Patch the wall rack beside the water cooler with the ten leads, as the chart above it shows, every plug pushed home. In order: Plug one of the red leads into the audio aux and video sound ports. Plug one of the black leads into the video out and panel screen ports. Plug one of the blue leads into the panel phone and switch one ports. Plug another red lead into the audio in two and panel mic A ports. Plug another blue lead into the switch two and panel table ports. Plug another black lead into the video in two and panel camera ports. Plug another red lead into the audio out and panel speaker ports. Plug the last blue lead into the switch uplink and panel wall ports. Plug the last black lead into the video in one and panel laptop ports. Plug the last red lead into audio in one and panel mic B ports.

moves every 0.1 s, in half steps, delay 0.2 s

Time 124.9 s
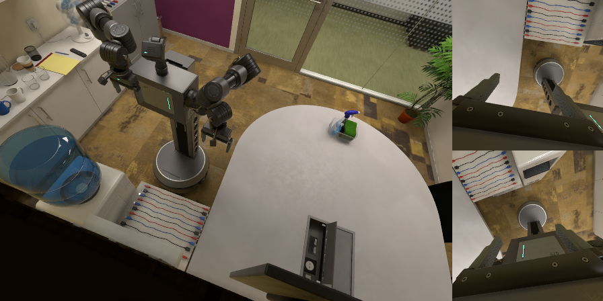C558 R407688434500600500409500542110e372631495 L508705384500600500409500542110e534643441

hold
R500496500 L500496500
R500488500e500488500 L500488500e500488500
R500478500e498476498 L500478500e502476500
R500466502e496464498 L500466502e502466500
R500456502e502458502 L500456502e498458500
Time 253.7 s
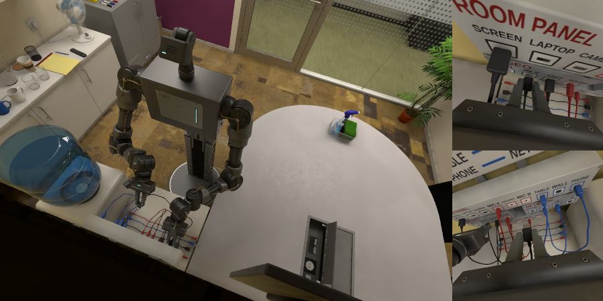C558 R422758329485577438406508532019e382755409 L459788291479579443406500534019e532760367

L490500472
R497502497 L491500476
R496502495 L492500477
L494500483
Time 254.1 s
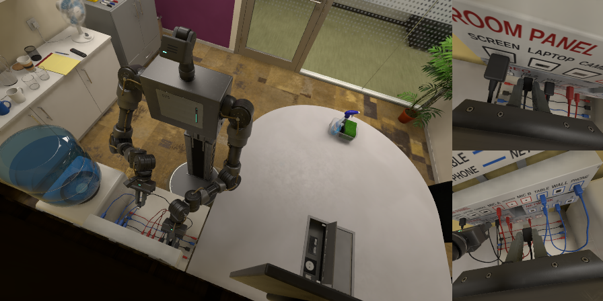C558 R422757330485577438406508532019e382755409 L459788290480580444406500534019e529760367

L497500491
L499500496
L500500500
R502500499 L500500500
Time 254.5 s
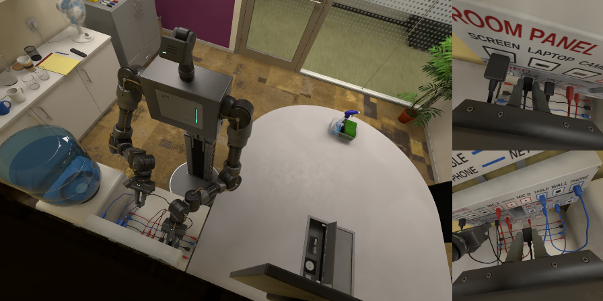C558 R422758329485577438406508533019e382755410 L459788290480580443406500534019e530760367

hold
R500500500
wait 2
L500500500500500500510
hold
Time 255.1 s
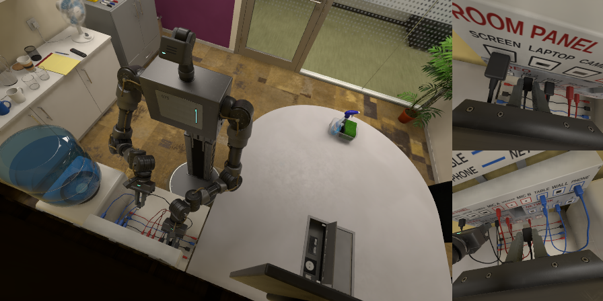C558 R422758329485577438406508533019e382755409 L459788290479579442406500534019e531760367

hold
hold
L502492506
L507478519
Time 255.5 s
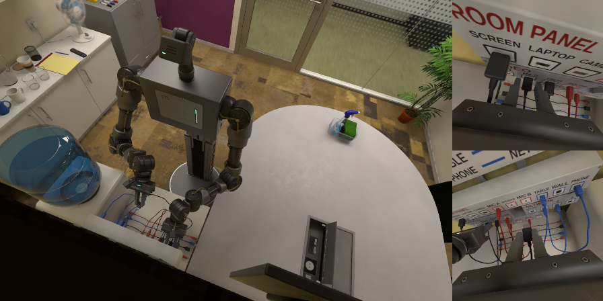C558 R422758329485577438406508533019e382755409 L459788290479579443406500534029e531760367

L511464530
L514450540498500501500
L516438545496502499500
L519426553496502499500
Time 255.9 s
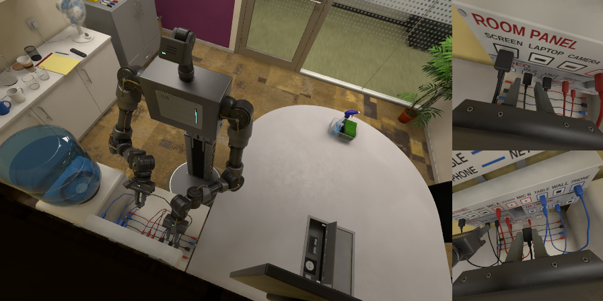C558 R422758329485577438406508532019e382755409 L461782294479579442406500534029e534760367

L524426561
L529432570501496502500
R509500497 L533454582506492504500
R528500490502498499500 L541480592513486506500
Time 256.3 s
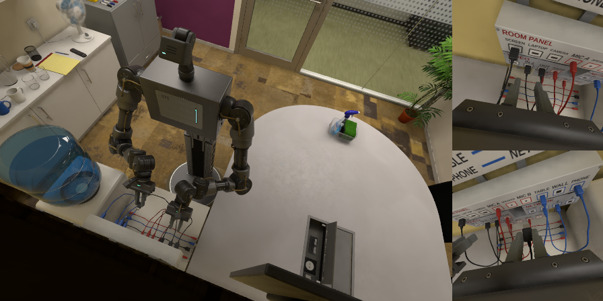C558 R422758329485577438406508532019e382755409 L465768306478577440406501535029e543757361

R550500480504496499500 L547510596519482510500
R567500474505494496500 L547534591521478512500
R580500469505492496500 L547556583521474512500
R588500467507492495500 L544570571518472508500
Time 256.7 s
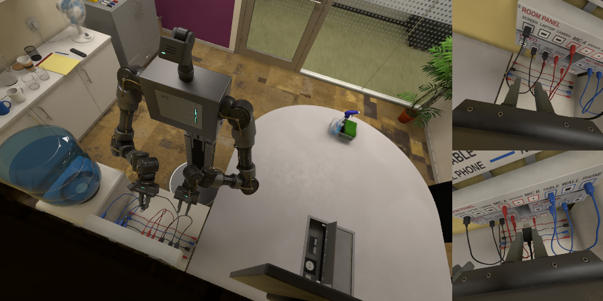C558 R429758326487578439405508531019e386754406 L474765325480581445403492524029e553755361

R585502459505494496500 L541584555514472504500
R577510454506496498500 L534594537511472496500
R553518445503500501500 L531602521509472490500
R525528438500504506500 L526606512509472488500
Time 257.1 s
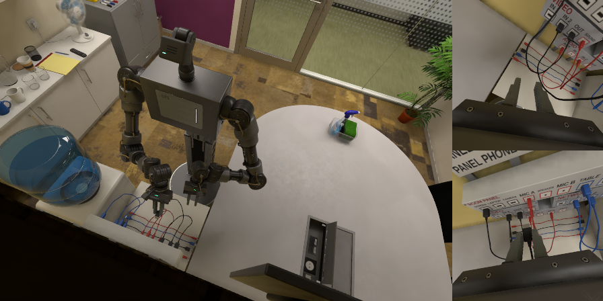C558 R446759318491581442404509527019e400752397 L483780338486586451401486503029e564755368

R497532437497506510500 L523596505507474489500
R486532443495508510500 L518584504507476491500
R481528452497508510500 L517570505506480492500
R483522464498506507500 L513554506504486494500
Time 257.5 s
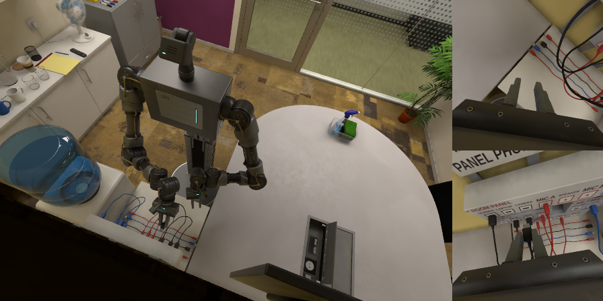C558 R451765305485581443405504530019e406746389 L488801340502589455402494483029e565755368

R489516476498504505500 L507532502503492497500
L503512501502496499500
L501502502
hold
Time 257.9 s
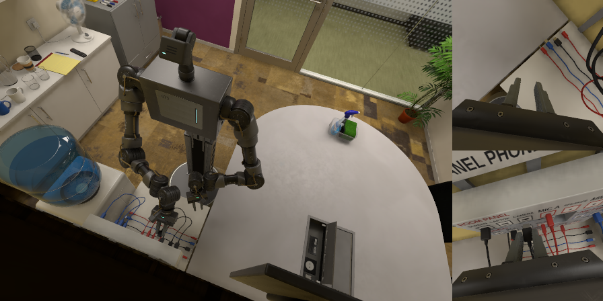C558 R448769298479579442406500534019e406742384 L490811341510590458403498474029e562756369

hold
R497502497
R495502493
R495502491
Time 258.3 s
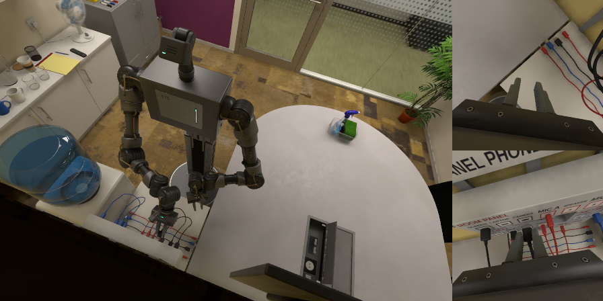C558 R448769299479579442406500534019e406741384 L490811341510590458404498474029e562756370

R496500489
R495500487
R495498485
R494502483
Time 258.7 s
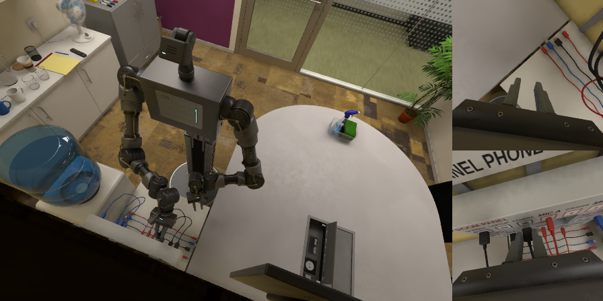C558 R447769296479579442406500534019e406741384 L490811341510590458403498474029e562756370

R491500480 L499500498
R489502474
R488502472
R490502478
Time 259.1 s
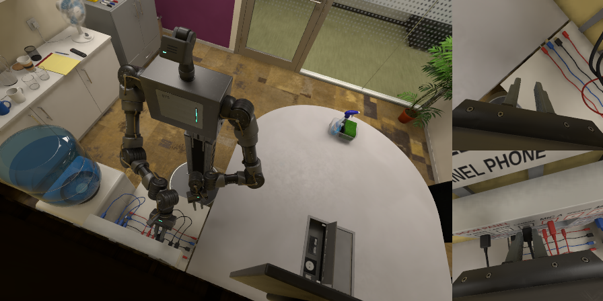C558 R447769295479579443406500534019e407740383 L491811341510590458403498474029e562756370

R491502480
R493502486
R495502493
R497502499
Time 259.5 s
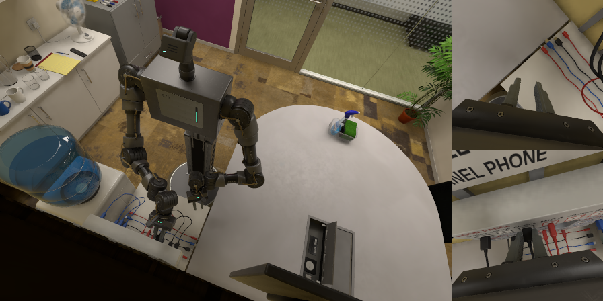C558 R447769294479580443406499533019e408740382 L491811342510590458403498474029e562756370

R499502503
hold
hold
R499500503500502500510
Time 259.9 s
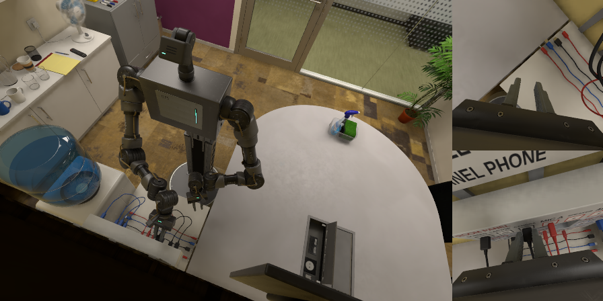C558 R447769294479579442406500534019e407740383 L490811341510590458403498474029e562756370

hold
hold
hold
R501496504
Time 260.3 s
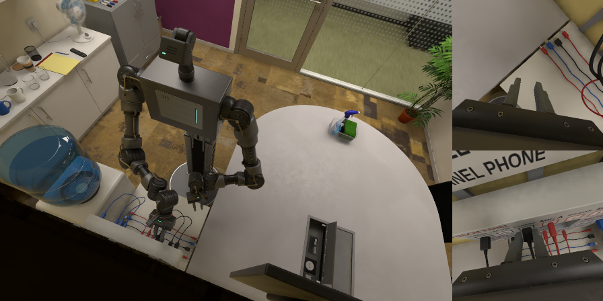C558 R446769294479578442406500534028e406740383 L490811341510590458403498474029e562756370

R505484513
R510472528
R517466547497498499500
R524466566495496498500
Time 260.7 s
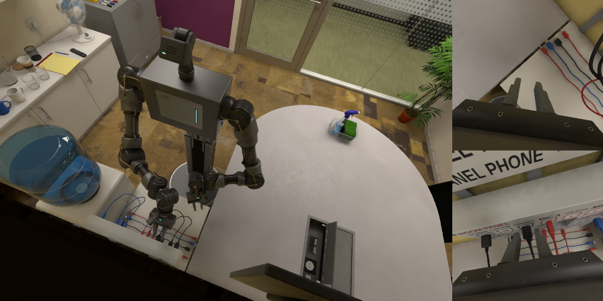C558 R447767296479579442406500534029e406740383 L491811341510590458403498474029e562756370

R524470585494496496500
R520478599495496493500
R506498606498498488500
R490518608501500485500
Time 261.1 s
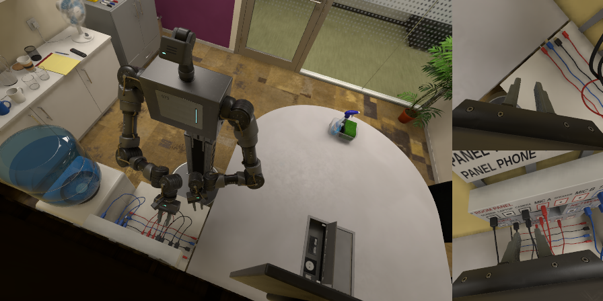C558 R452760311483577438405504532029e402743386 L491811341510590458403498474029e562756370

R479532607504502482500
R472540606504504482500
R464548602505508483500
R458554596506512487471 L500500500500500500471
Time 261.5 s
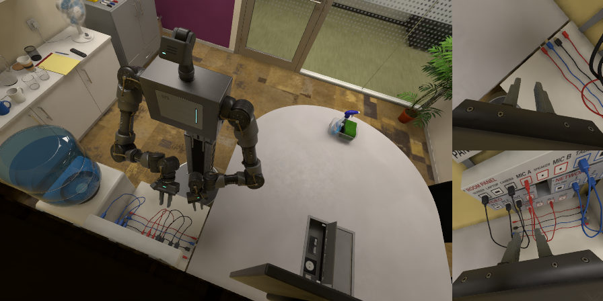C558 R450764333491579439406515532029e391749396 L490811341510590458403498474029e562756370

R450564586509518490500
R443572573511524494500
R436578559512530498500
R430580548511534502500
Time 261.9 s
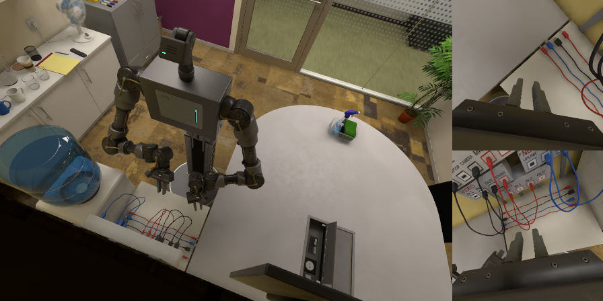C558 R440776352492582443412521542013e376752409 L490811341510590458403498474013e562756370

R429584540512536504500
R430586536512538504500 L500502500499500498500
R437592525510536509500 L494518494494498496500
R443598512508530516500 L485538488487498492500
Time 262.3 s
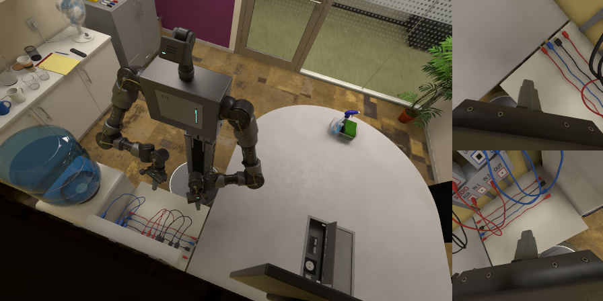C558 R426793362478586453425516564000e367752416 L490811341510590458403498474000e562756370

R451602498504522522500 L480556480480500490500
R458602489500514523500 L481566475475506490500
R462590490495502521500 L487560475476512492500
R468578494492492518500 L491548482480516497500
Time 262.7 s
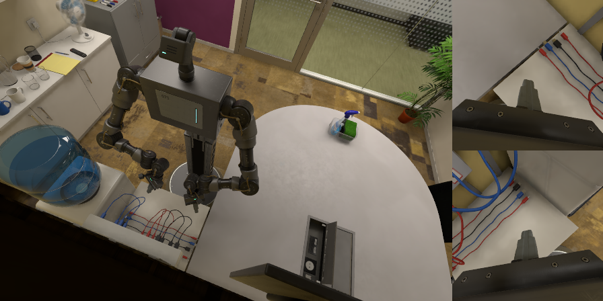C558 R415814364459583463438505578000e367752417 L487820338515584448404501474000e555753359

R473558497493488515500 L497534491485516499500
R482540498495490510500 L498524494490512501500
R489522500 L499512496496508501500
L499504498
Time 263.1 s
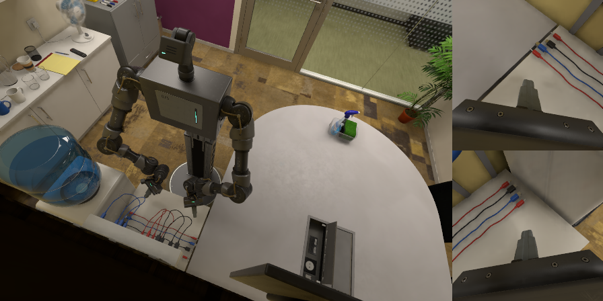C558 R408829362451575456434500575000e371749408 L486830334511575435401500484000e541747347

R500500500500500500500
hold
hold
R493506479498500501500 L493504479497500499500
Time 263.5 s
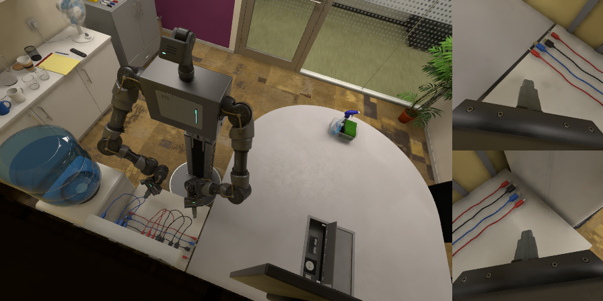C558 R407831362450574455433500574000e371749407 L486831334509574434401500486000e539746345

R485512457497500503500 L484510455495500498500
R476516432496500506500 L475514430493500498500
R472516421496500506500 L469516418494500500500
R470516415 L467516412496500499500
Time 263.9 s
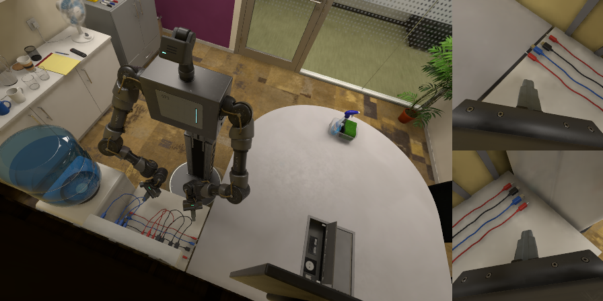C558 R405832356449573454433500574000e373749405 L484832328510573432401501486000e538746345

R470514417 L470514415
R475512430 L475512430e464496496
R481512447 L479512448
R489520468 L487520469
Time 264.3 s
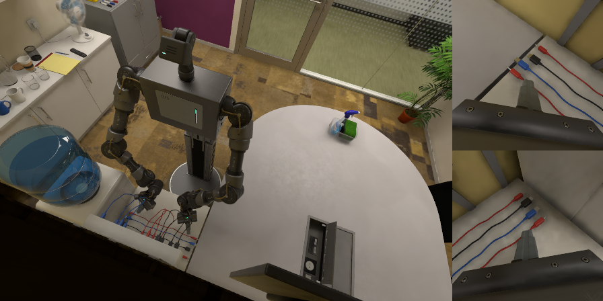C558 R399836339447571453433500575000e378749402 L477836310511571430401501486000e531746345

R496526489 L497526491
R508520516 L506520517
R515510535 L513510536
R519504553e487502511 L519504555
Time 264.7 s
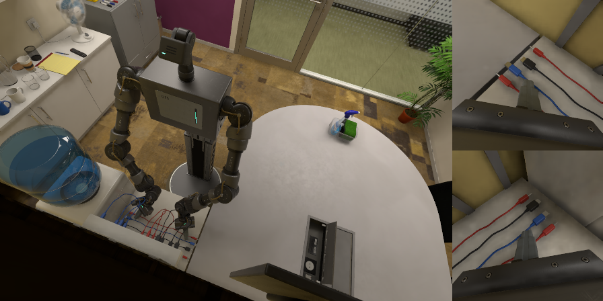C558 R397840333447571453433500574000e383750400 L475840304511571430401501486000e525746345

R521500565 L524500568
R526500573 L528500577
R530502583 L531502580
R531500587 L530502585
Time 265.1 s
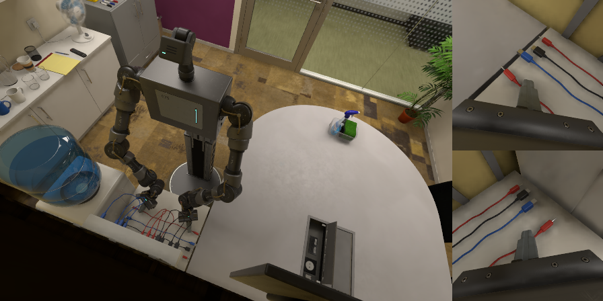C558 R401841345448571453433500574000e381750402 L479841317510571430401500486000e528747347

R530498585 L531500582
R526494572 L527492569
R518486555500500500525 L521484552500498500525
R508472529500506500500 L511472526500494500500
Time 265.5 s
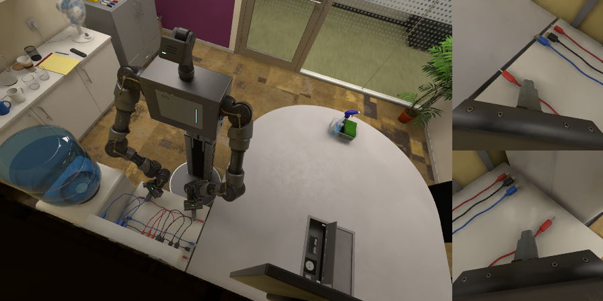C558 R407840362448571453433500574000e379752406 L486841334510571430401500486000e532749349

R500464506500514500500 L504466505500488500500
R493474498502522499500 L503476497503478501500
R492490503503530497500 L508490497504468501500
R492498507503536497500 L511498500504464501500
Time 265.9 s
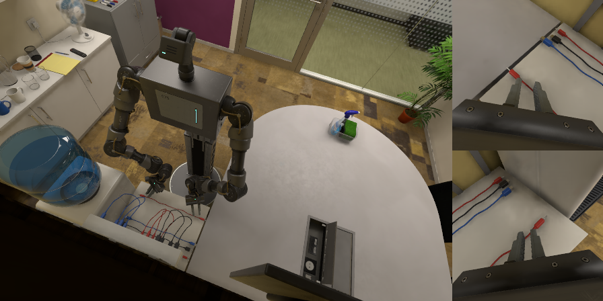C558 R409835367445571456438501578021e377751406 L488835338514571431402500480025e535749348

R491498505501538497500 L511498500503464501500
R491498503501538497500 L510498499503462501500
R491498503501536497500 L509498497503462503500
R491498503501536496500 L510498499503464503500
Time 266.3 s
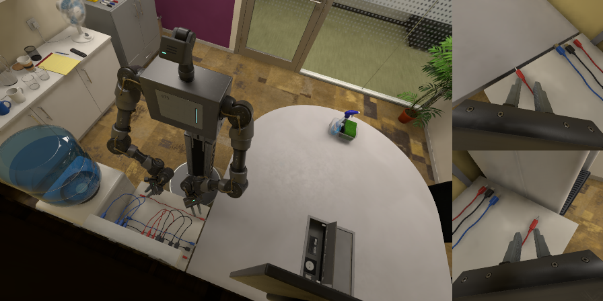C558 R407834369438573473460500592025e380755412 L490834338530573439410500455025e538754355

R491498505501536496500 L510498499503464503500
R491498505501538496500 L511498500503462503500
R491498505501538496500 L510498499503464503500
R491500505501538496500 L510498499503464503500
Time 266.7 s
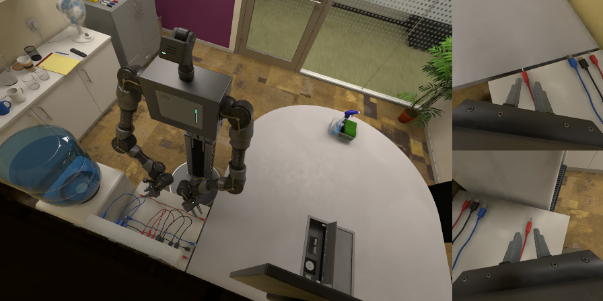C558 R405834370435576491486500599025e384759416 L492834338544576452426500433025e538758362

R491500505499536496500 L510500499501464504500
R493498505499532496500 L510500499501468502500
R493498505499526498500 L506498500501472502500
R494498502499522498500 L506498500501478502500
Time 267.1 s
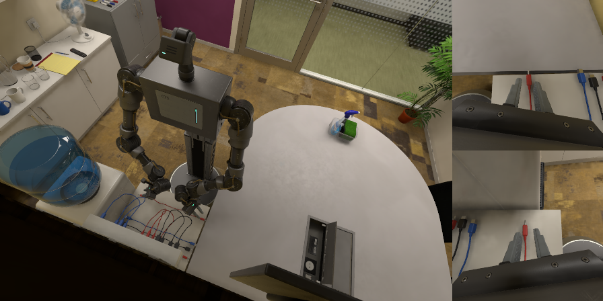C558 R403834371438578508513500599025e389761418 L494833337553578466446500416025e535760367

R497500503499516498500 L504498501501484502500
hold
R498500501500502500500 L500500500500496500500
hold
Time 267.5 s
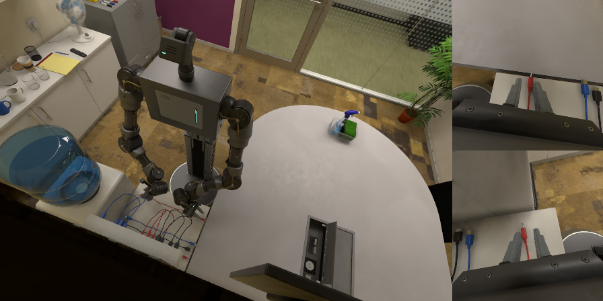C558 R402833371441579516527500596025e391761418 L495833337556579475459500409025e534761369

L500500500500500500500
R500500500
R495506498 L502506495500498500500
R487516492500502500500 L505516485500492500500
R481524490 L506524481500490500500
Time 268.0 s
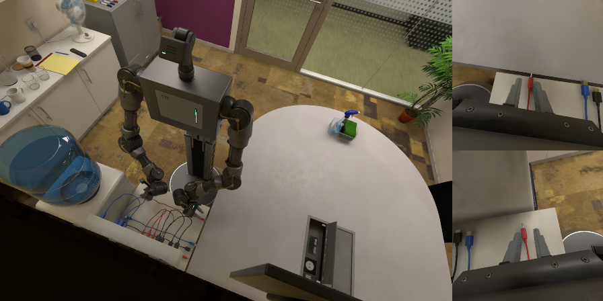C558 R402833371441579517527500596025e392761418 L495833337556579475460500408025e533761369

R486526490 L505528485
R492526494 L502526493500496500500
R497524499 L502522499
R501516502 L502516499
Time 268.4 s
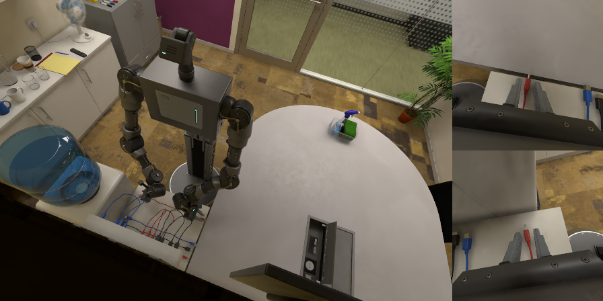C558 R399838369441579517528500596025e394762418 L496838334558579478465500406025e530762371

L500508500
hold
hold
R500500500500500500475 L500500500500500500475
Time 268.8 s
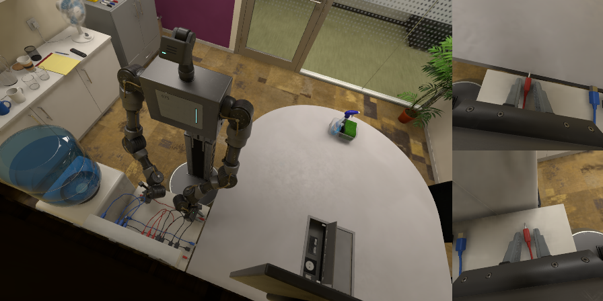C558 R399841369441579517528500596025e396762418 L497841334558579479466500406025e527762372

hold
R500500500
hold
hold
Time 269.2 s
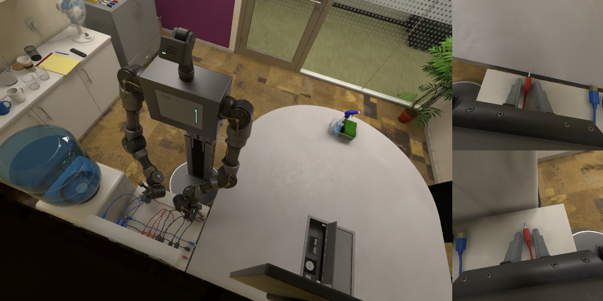C558 R399841369441579517528500596015e396762418 L497841334558579479466500406018e527762372

hold
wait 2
R503486501501492496500 L499484504501508504500
R508468504499486492500 L498468507505516507500
R511456507500480489500 L496456512505522509500
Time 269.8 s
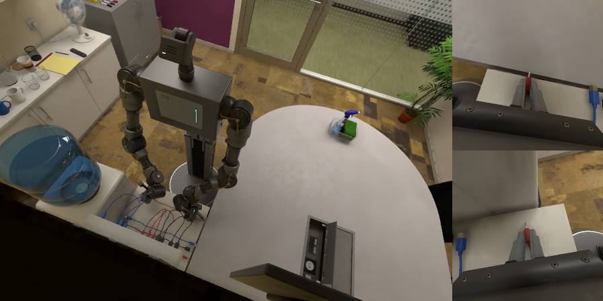C558 R399841369441579517527500596011e396762418 L497841334558579479465500406011e527762372

R513452508500476489500 L494452513505524509500
R512450504498472488500 L491450512505528509500
R513450502496470489500 L488450508503534508500e550492493
R516452498494468489500 L486452509501536508500e547490490
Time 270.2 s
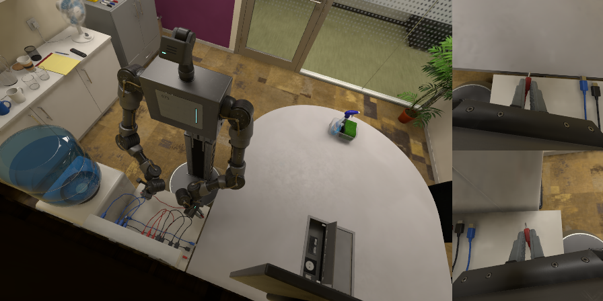C558 R401832370446584507512499599011e387762422 L496832336548583473450501413011e538761370

R516452497494468489500e456490520 L486452509501536508500
R516452497494468489500 L486452507503538508500
R516452497494468489500 L486454507503538508500
R518454496493466487500 L486454507503538508500
